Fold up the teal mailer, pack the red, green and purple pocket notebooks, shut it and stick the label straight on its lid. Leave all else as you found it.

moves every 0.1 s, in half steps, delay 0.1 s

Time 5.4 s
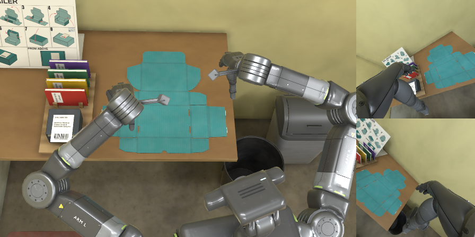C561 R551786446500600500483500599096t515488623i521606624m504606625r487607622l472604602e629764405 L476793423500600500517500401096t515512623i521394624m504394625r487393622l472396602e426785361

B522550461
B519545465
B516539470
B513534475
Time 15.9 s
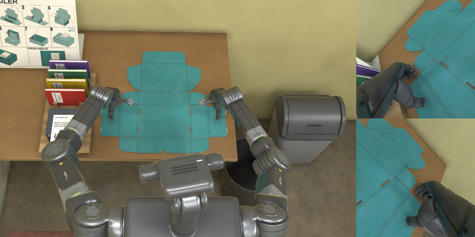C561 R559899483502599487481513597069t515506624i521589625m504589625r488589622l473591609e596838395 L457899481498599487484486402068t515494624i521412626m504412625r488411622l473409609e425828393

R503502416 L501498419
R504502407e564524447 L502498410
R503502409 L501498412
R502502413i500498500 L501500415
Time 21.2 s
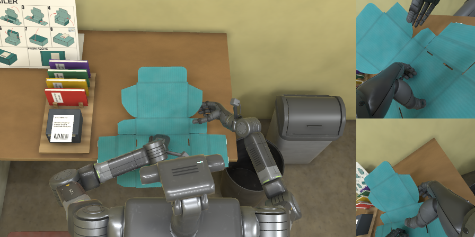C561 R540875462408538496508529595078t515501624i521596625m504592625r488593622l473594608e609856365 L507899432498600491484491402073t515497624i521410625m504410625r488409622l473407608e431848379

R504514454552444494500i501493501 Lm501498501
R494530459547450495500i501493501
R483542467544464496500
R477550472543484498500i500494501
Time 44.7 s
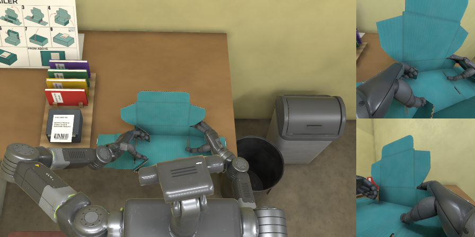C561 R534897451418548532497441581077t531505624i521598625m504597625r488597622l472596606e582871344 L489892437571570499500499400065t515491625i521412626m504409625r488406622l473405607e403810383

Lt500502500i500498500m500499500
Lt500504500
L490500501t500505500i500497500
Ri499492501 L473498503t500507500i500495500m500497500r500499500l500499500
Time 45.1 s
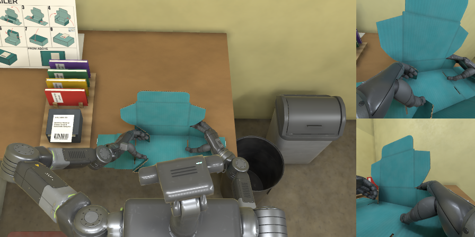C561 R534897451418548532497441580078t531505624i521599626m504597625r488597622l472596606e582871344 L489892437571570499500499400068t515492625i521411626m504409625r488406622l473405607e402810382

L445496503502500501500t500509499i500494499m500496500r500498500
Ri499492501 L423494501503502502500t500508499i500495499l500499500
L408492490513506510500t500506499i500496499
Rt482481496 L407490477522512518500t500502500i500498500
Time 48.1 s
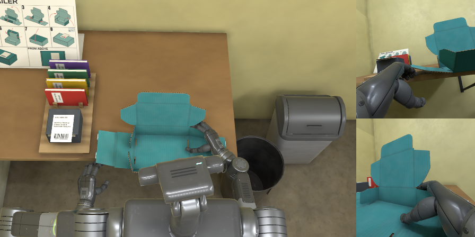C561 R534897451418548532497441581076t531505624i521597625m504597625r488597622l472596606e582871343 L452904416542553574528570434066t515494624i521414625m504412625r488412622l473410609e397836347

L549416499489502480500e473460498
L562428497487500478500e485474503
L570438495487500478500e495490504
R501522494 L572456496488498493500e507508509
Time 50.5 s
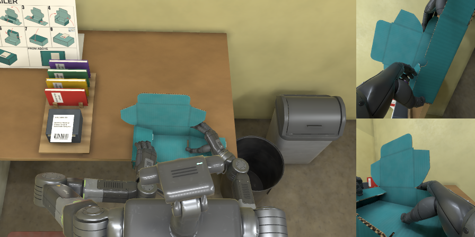C561 R534897450418548532497441580075t530507624i521597625m504597625r488597622l472596606e582871343 L486890425460577550462536415063t515492624i521412625m504415625r488418622l473417609e419843375

hold
hold
L494502499495508501500
L488500497491520504500t500502500i500498500m500498500r500497500l500497500e465468500
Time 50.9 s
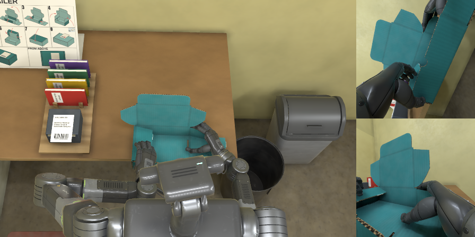C561 R534897450418547532497441580075t530507624i521596625m504597625r488597622l472596606e582871343 L486890425461577550461535415064t516492624i521412625m504414625r488418622l473417609e418843375

Ri500496501 L479500499488536500500t499507500i500495500m500493500r500490500l500494499e436442495
L475500504487550495500t499510500i500493500m500490500r500485500l500488497e418420486
L471500513487562490500t500509500i500494500m500491500l500491498e410394487
L473500521488570486500i500496500e423376497
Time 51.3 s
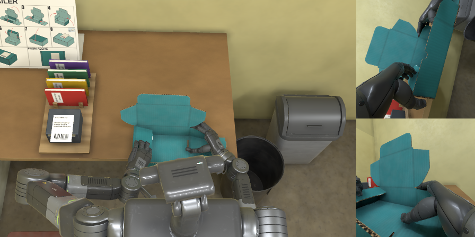C561 R534897450418548532497441580075t530507624i521597625m504597625r488597622l472596606e582871343 L482890426479582554435530430082t515501624i521404625m504405625r488405622l472405607e404828374

L476502525488570486500t500502500l500498499e443392494
L479502525488566488500r500499500l500498499e461430484
L486502515490544494500e478470482
L493502508e492492490
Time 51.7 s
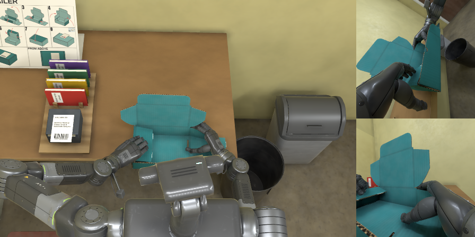C561 R534897450418548532497441580075t530507624i521597625m504597625r488597622l472596606e582871343 L479890430509586550413532461087t515503624i520400625m504403625r488403622l473404607e395812371

L501502503498504499500i501502501e498498499
Li501503501
Ri500496501 Li501504501
Li501504501
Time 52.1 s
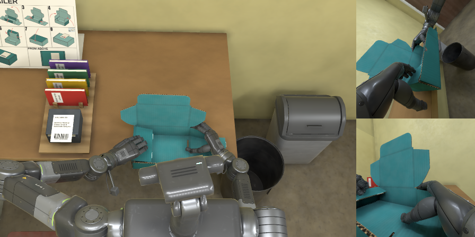C561 R534897450418548532497441580075t530507624i521597625m504597625r488597622l472596606e582871343 L479890430510586550413532462086t515503624i521401625m504403625r488403622l473404607e395812371

L503500502500502500500t500495500i501501500m500504500r500504500l500504502
L504502505501506498500t500489500m500510500r500509500l500510503
L507502509503510495500t500488500m500512500r500511500l500512502
Ri499495501 L508500510504512493500t500488500m500499500r500511500l500512501
L510500511504514493500t500489500m500497500r500511500
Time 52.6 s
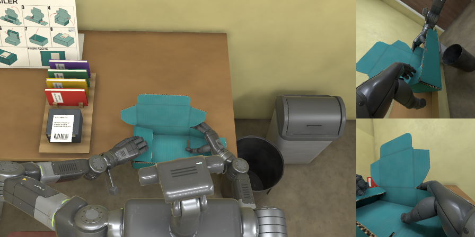C561 R534897450418548532497441580075t530507624i521597626m504597625r488597622l472596606e582871343 L480890431515585551413535467072t515493624i522401625m504411625r488412622l473416610e394815368

L513500510505516491500t500489500i499500500r500512500l499508499
L510502511504516493500t500490500r500511500l499503500
L508502510504514493500t500501500i500503501m500502500r500489500l500487499
L502504508505514499500t500500499i500506501m500503500r500486500l500484499
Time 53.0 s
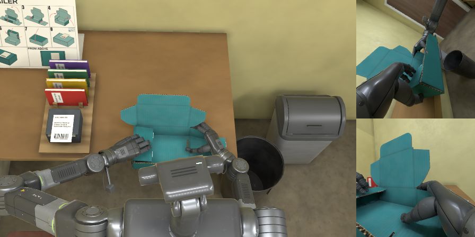C561 R534897450418548532497441580075t530507624i520597626m504597625r488597622l472596606e582871343 L482890433525582551411541477062t515481624i521401625m504407625r488425622l472424609e396829358

Ri501495501 L501508503505516508500i500505501
L503510502506522517500t500496500i500507501m500504500r500499499l500499500
L507512500508524526500t500497500i501506500r500500499l500502501
Ri500495500 L506516497505522531500i501505500m500503500e501468545
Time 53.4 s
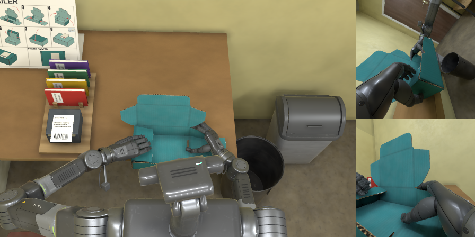C561 R534897450418548532497441580075t530507624i521597626m504597625r488597622l472596606e582871343 L483892433525582551406533493057t515481624i520407626m504411625r488412621l472410609e397830359

L505516499501514533500t501497500i501504500m500502500r500501500l500503500e503462550
L507516500496508535500t501496500m500502500e511478544
Ri500497501 L508516502496504535500i501504501m500502500l500502500e517500531
Ri500498501 L507518504496502539500i501504500r500501500l500501500
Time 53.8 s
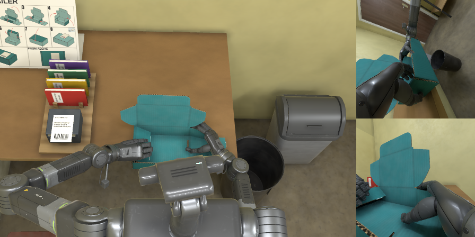C561 R534897450418548532497441581074t530507624i521595625m504597625r488597622l472596606e582871343 L483895432511586550401513500053t515479624i520409626m504413625r488413621l472413609e399826367

L506516506497500537500t500496499m500502500r500501500
L503510506499498525500t500495499i500504500m500502500l500501500
Ri500497501 L501504505t500493499i500504500m500503500r500502500l500501500
L501500503501500503500t501492499i500504500m500504500l500501500
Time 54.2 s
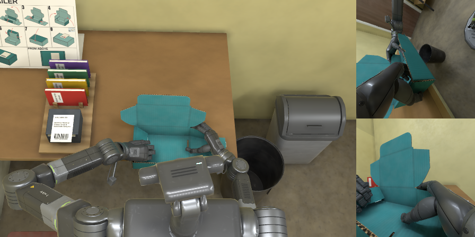C561 R534897450418548532497441580075t530507624i521597625m504597625r488597622l472596606e582871343 L483898433493587549400492500049t515477624i521412626m504415625r488414621l472415609e402829370

Lt501491499i500504500r500502500l500501500
Lt501490498i500505500m500505499r500502500l500502500
L503500502t500489498i500506500m500505499
Lt500487497i500507500m501506499r500502500l500502500
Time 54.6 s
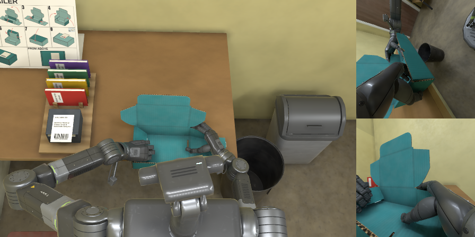C561 R534897450418548532497441580075t530507624i521597626m504597625r488597622l472596606e582871343 L483898433493587549400491500046t516476624i521414626m504417625r488416621l472417609e402829370

L503500502t500486497r500502500
Ri500496500 Lt501485497i500507500r500502500l500501500
Lt501485496m500503500r500502500l500502500
Li500506499m500503500r500502500
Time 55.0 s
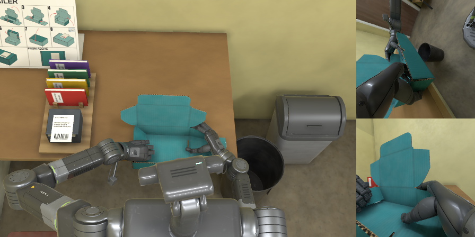C561 R534897450418548532497441580075t530507624i521596625m504597625r488597622l472596606e582871343 L482898433492587549400491500040t516474624i521417626m505420625r488418621l472418609e402829370

Lr500502500
Lr500502500
Ri500498501 Lr500502500
Lt500486497r500502500
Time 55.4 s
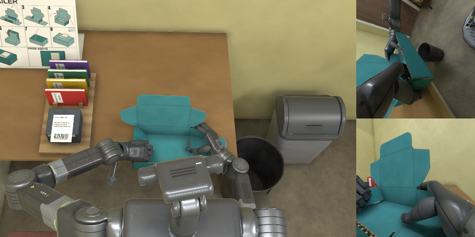C561 R534897450418548532497441581074t530507624i521596625m504597625r488597622l472596606e582871343 L482898433492587549400491500037t516473623i521419625m504422625r488421621l472420609e402829370

Lm500502500r500502500
L506498501t501478493i500509499m500504499r500503500
L503498502498500496500t502476492r500503500
L502498504499498495500t502472490i500512499m500507499r500504500l500503500
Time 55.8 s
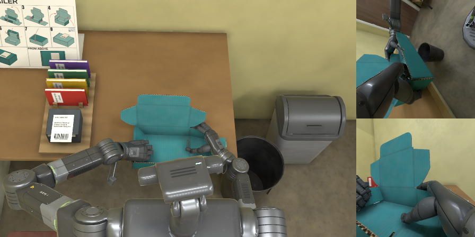C561 R534897450418548532497441581075t530507624i521597625m504597625r488597622l472596606e582871343 L482898433492587548400492500031t516470623i521423625m505426624r488424621l472420609e402829370

L502496504500498493500t502473490i499511499m500506499r500504499l500504500
L505496503501500494500t502474489i499511498m500506499r500504499l500505500
L508496502500500496500t502475490i499510498m500505499r500503500l500504500
L508496502t502475490i500511498m500506499r500502500l500503500
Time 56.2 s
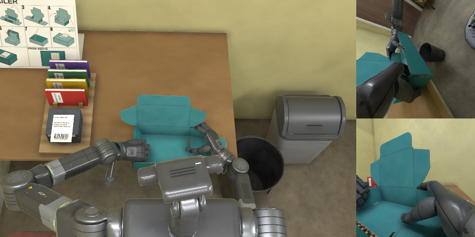C561 R534897450418548532497441581075t530507624i521597625m504597625r488597622l472596606e582871343 L480898433494588548400495498023t516465622i520426625m504429624r488429621l472425609e401828369

L508496502r500502500
Ri501497501 L508496502502500497500r500503500
L508498502
L508498502500500496500r500502500
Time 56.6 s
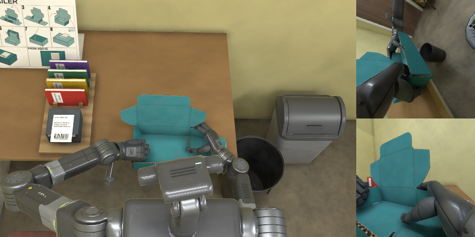C561 R534897450418548532497441581075t530507624i521598625m504597625r488597622l472596606e582871343 L480898433495587548400496498021t516465623i521427625m504429624r488432621l472426609e400828368

L508496502r500499500
L505496503r500498500
Ri500496500 Lm500506498
L505496503501500498500r500501500
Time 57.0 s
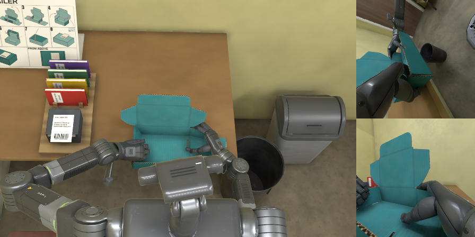C561 R534897450418548532497441581075t530507624i521596625m504597625r488597622l472596606e582871343 L480898433496588548400497498021t516464622i521427625m504429625r488430621l472426609e400828368

Ri500496500 Lr500502500
L505498503499498497500
Ri500497501 Lt502478491r500499500
L505496503501500494500
L503496502502500489500
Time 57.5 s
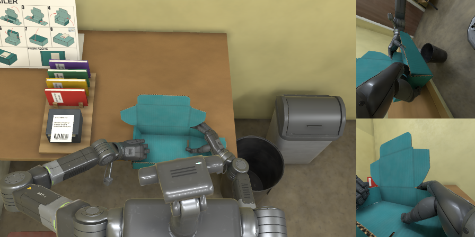C561 R534897450418548532497441581075t530507624i521596625m504597625r488597622l472596606e582871343 L480898433497588548400498497021t516463623i521427625m504429624r488431621l472426609e400828368

Ri500497501 L503496502499500486500r500502500
L503496502500498484500t502476490i499512497m500509497r500503500l500503500
L501496503500498484500
L501496503500500484500i500511498m500510497r500503499
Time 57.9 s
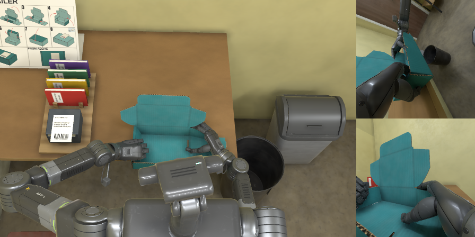C561 R534897450418548532497441581075t530507624i521597625m504597625r488597622l472596606e582871343 L480898433505588548400507496019t515463623i520428625m504429624r488430622l472428609e398826367

L502496504500500484500r500504499
L502496504500498484500t503478490r500505499
L501496503500498484500r500504499
L501496503500498484500i499507498
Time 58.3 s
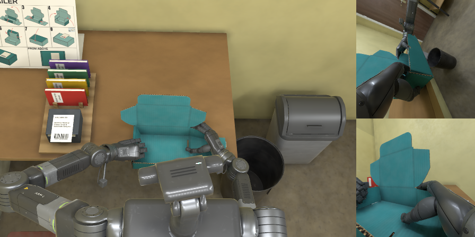C561 R534897450418548532497441581075t530507624i521597625m504597625r488597622l472596606e582871343 L479898433514587547402518496016t515462622i521431625m504431624r488431622l472429609e397825366

L501496505501498487500r500505499e500514484
Lt503479491
Ll500502500
Ri500496500 Li500505499r500506498
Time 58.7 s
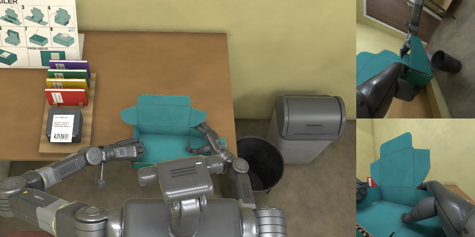C561 R534897450418548532497441581075t530507624i521597625m504597625r488597622l472596606e582871343 L479898433519586547403524496014t514461622i520432624m504431624r488430622l472429609e397827364

hold
hold
L504494505500498493500t504480492
L502494504500498488500
Ri500498501 L502496504502498485500
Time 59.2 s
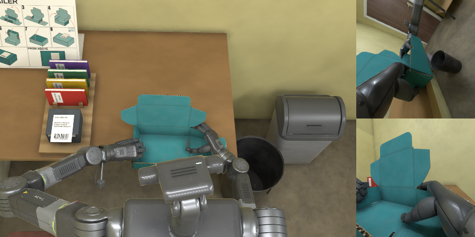C561 R534897450418548532497441581074t530507624i521596625m504597625r488597622l472596606e582871343 L479898433521586547404526496014t514461622i520433624m504431624r487430622l472429610e397829362

L501496503502498485500i500504499
Ri500498501 L501494503502498485500
L501494505502498485500i500503499
L501496505503498483500
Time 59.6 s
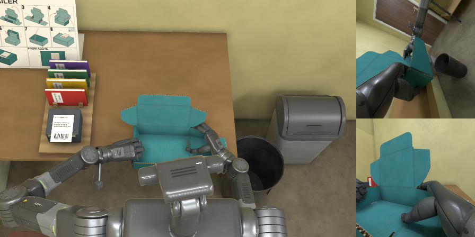C561 R534897450418548532497441581075t530507624i521597625m504597625r488597622l472596606e582871343 L479898433528583547406534496013t514461622i521433624m504432624r487430622l473426610e399834356

L501496505503498483500l499503499
Li500501500
L502494504r501507498
Ll499505500
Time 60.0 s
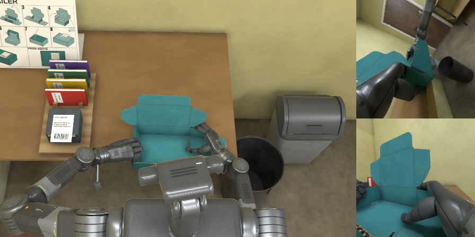C561 R534897450418548532497441581075t530507624i521597625m504597625r488597622l472596606e582871343 L479898433534581548409541497013t514461622i521434624m504432624r488429622l473424609e400838354

hold
Lt505480492
L504496505502500501500m500507497
L507498504502508513500
L507498504500512523500l498505500
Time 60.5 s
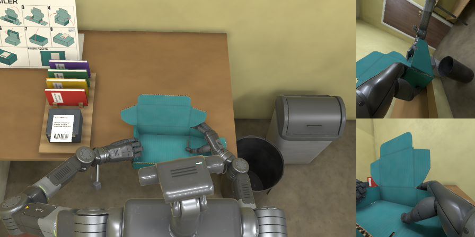C561 R534897450418548532497441581075t530507624i521597625m504597625r488597622l472596606e582871343 L479898433533582548408538498013t515461623i521434624m505432624r488429622l473425609e399836356

Ri501496501 L510500503500514528500e491454550
L511502502502514529500t503479491i500505499m500509497l499504500e496456551
L512504500502516529500t502479491l501503500e501460549
L509504501499512521500t501479491i500506499r500504499l501503500
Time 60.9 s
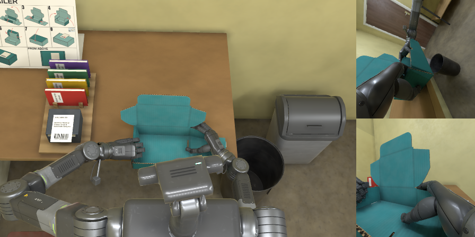C561 R534897450418548532497441581075t530507624i521597625m504597625r488597622l472596606e582871343 L479898434521586546402519508012t518460623i521433624m504434623r488434620l471430609e398827366

L505504499497508505500l501502500
L504504498496504491500t499479491l500502500
L503502499496500486500
L503502499497500485500t499478490i500507498m500508497
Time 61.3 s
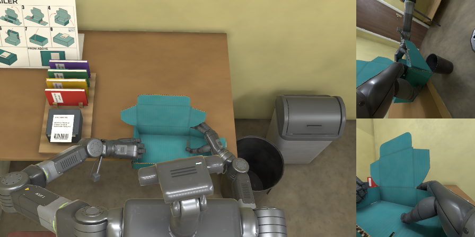C561 R534897450418548532497441581075t530507624i521597626m504597625r488597622l472596606e582871343 L479897434521587545402517512011t518460623i521433624m504435623r488435620l472433609e399828366

L504500500497500485500
Ri500496500 L504498500497500485500t499478490
L504498500497500485500r500503499
L504498500498500487500
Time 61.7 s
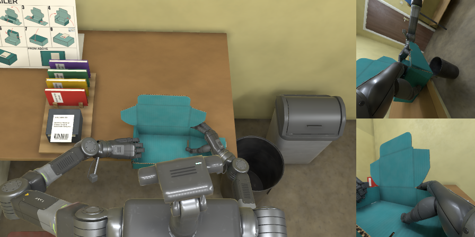C561 R534897450418548532497441581075t530507624i521596625m504597625r488597622l472596606e582871343 L479897434530585543405527512011t517460623i521434624m504434623r488434621l472433609e399832362

Ri500497501 Lt499479491l501502500
Li500505499
Ri500498501
Lm501508497
hold
L503498502500502496500
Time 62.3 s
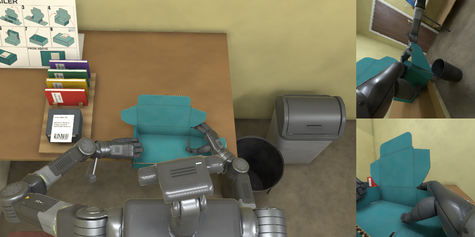C561 R534897450418548532497441581075t530507624i521597625m504597625r488597622l472596606e582871343 L479897433533584543405530512011t516460623i521434624m504434624r488434621l472432610e399833362

L501498503500502493500t499479491
L499498502500502493500t498479491l501503499
L497496501500502493500
L495496501500504493500
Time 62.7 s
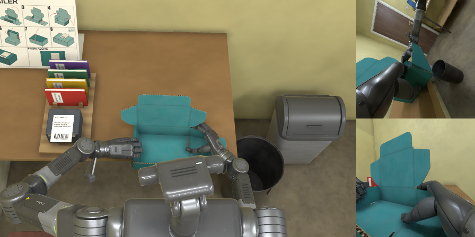C561 R534897450418548532497441581075t530507624i521597625m504597625r488597622l472596606e582871343 L478897434535584542407533513011t516460623i521434624m505434624r488434621l473432609e400834361

L495496501500504493500l501503500
R501522494 L495496501
hold
hold
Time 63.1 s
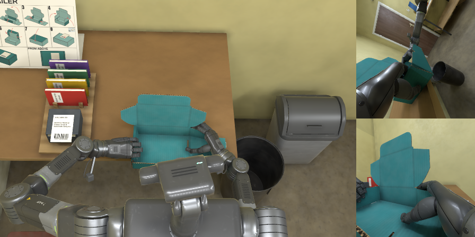C561 R534897450418548532497441581075t530507624i521597625m504597625r488597622l472596606e582871343 L478897434538583541407535515011t516460623i521434624m505434624r488434621l473431610e401835361

L498498499501500510500
L501498498501500526500e488462525
Ri500496500 L503498499501500533500t498479491i499507499m500510496
L504502500502500536500
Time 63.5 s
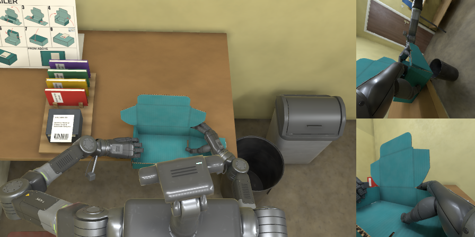C561 R534897450418548532497441581075t530507624i521597625m504597625r488597622l472596606e582871343 L478897434525588542403520515010t516458623i521433625m505434624r488434620l473434609e399828366

L505504499500500535500i499509498m500511496r501504499l499502500
L505506499500500535500t497483493i500508498r501503499e508458546
Ri500498501 L504506500501500526500t498480491i500510497m501511496
L502506501500500516500r500501500
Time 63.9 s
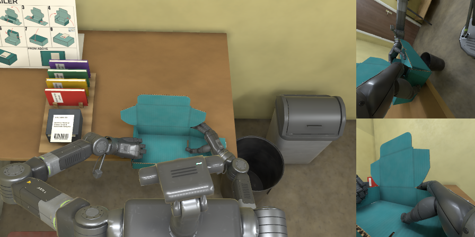C561 R534897450418548532497441581075t530507624i521596625m504597625r488597622l472596606e582871343 L478897434504590543401497515009t516458623i519433625m504436623r489437619l472435609e400820374

Ri500498501 L497506501497500501500t498478490
L496506500496500491500m500510496r499499501
L495506501495500485500
L495504501496500484500t498479490i501509498r500501500
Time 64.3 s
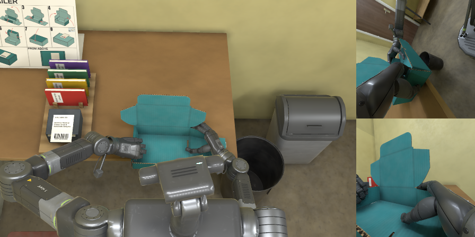C561 R534897450418548532497441581075t530507624i521597625m504597625r488597622l472596606e582871343 L478897434510591541401504515007t515457623i519434624m504436623r488436620l472435609e399821373

L495502501497500482500
L496500502498500483500
L497500501497500485500t498488495i500504499m501509497r500501500l500501500
L497498501497500485500t498487494i500505499e497512485
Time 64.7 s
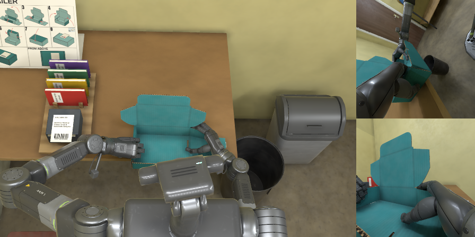C561 R534897450418548532497441581075t530507624i521597625m504597625r488597622l472596606e582871343 L478898433519590540402514515005t514456622i520436624m504437623r488436620l472435609e399825369

L499496502497500489500t499484493i500505499m501510497r500502500l501501499
Lt500481491i500507498m500510496r500503499
L501498503501498498500l501503499
Li500507498m500511496r500504499l500502500
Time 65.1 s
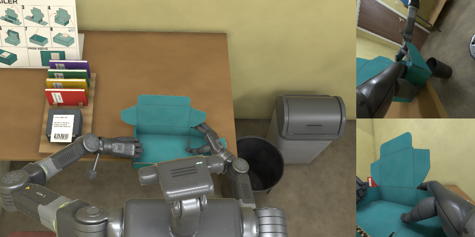C561 R534897450418548532497441581075t530507624i521597625m504597625r488597622l472596606e582871343 L478898433523589539403519514004t514456622i520436624m504437623r488436621l473434609e399826368

hold
hold
L499494502t500490496i500503499m500506498r500502499l500501500
L499488502498496499500t500499500i499500500m500500499r500500499l500500499
L501472503497482498500t500501500i500499500m500499500r500499500l500499500
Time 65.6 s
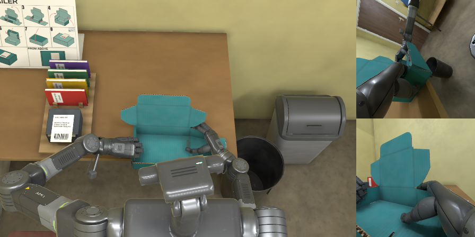C561 R534897450418548532497441581075t530507624i521597625m504597625r488597622l472596606e582871343 L478897433523589539403519514005t514456623i520436625m504436624r488436621l472434609e398825368

L502458504494466499500t500502500i500498500m500499500r500498500l500499500
L502456504495464497500i500498500m500499500r500498500l500499500e479446508
L501464503495470497500t500502499i500497500m500498499r500498500l500499500e485444514
L502472501495476497500t500516501i500491501m500491500r500494500l500492500
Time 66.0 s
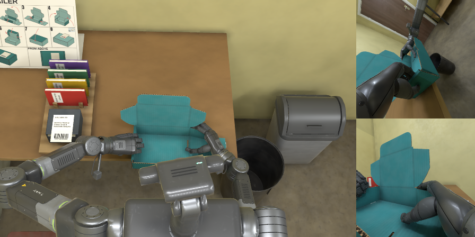C561 R534897450418548532497441581075t530507624i521597625m504597625r488597622l472596606e582871343 L478890434516590540402520494010t514459623i520433625m504433625r487431622l472432609e395816369

L503472502495476497500t500523501i501485501m500484500r500489500l500488500
L504476493493474496500t501524501i501484500m500481500r500486500l500487500e490498485
L503476490492468493500i501491500m500490501r500491500l500492500
L500480488491464492500i500498500m500499501r500498500
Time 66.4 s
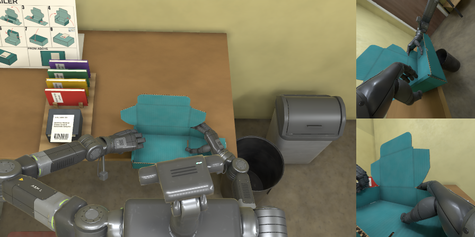C561 R534897450418548532497441581075t530507624i521597625m504597625r488597622l472596606e582871343 L478885433511592538406522473053t515483624i521417625m504414625r487417622l472417610e393815367

L497478485490456489500t500503500i500502500m500504500
L494482475489446484500i500503500m500505500r500502500
L493484468487438478500m500503500
L495486469485434477500
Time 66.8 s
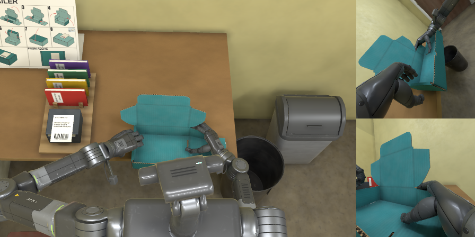C561 R534897450418548532497441581075t530507624i521597625m504597625r488597622l472596606e582871343 L476881428508594534421527445052t515486624i521419625m504419625r487419622l472417610e392826353

L503492476485428477500e528578440
L509500484482420475500
L515506490480416474500
L518508497480414474500
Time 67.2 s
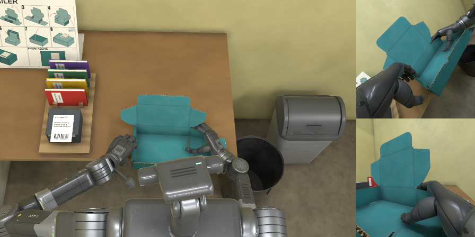C561 R534897450418548532497441581075t530507624i521597625m504597625r488597622l472596606e582871343 L477880423508596526472528408052t515486624i521419625m504420625r487419622l472417610e401843343

L517512498483430478500
L513516501489454487500
L510520503495476492500
L507522504503484495500
